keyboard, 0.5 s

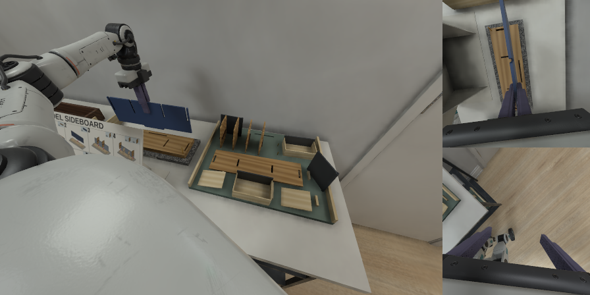R 455 243 -151, 0 100 0, 37 0 -93, 128. L -311 364 594, 0 100 -1, 26 1 97, 6. Base. Head 43 45. Camera 1364, 0 71 71, 100 0 0

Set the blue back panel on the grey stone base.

L> a6 f16 w18 x6
